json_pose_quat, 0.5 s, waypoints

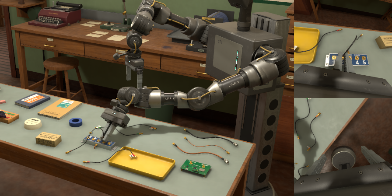R 576 -124 152, 0 0 -100, 0 -100 0, 110. L 832 140 40, 66 33 -67, 44 -90 0, 7. Camera 1332 1505 849, -42 -82 -40, -89 45 2
{"right": {"position": [0.576, -0.124, 0.152], "rotation": [0.000, -1.000, 0.000, 0.000], "gripper": 0.110}, "left": {"position": [0.832, 0.140, 0.040], "rotation": [0.091, -0.891, -0.208, -0.393], "gripper": 0.007}}

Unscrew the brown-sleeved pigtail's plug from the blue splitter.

{"right": {"position": [0.576, -0.123, 0.152]}, "left": {"position": [0.832, 0.140, 0.038], "rotation": [0.055, -0.906, -0.140, -0.395], "gripper": 0.022}}
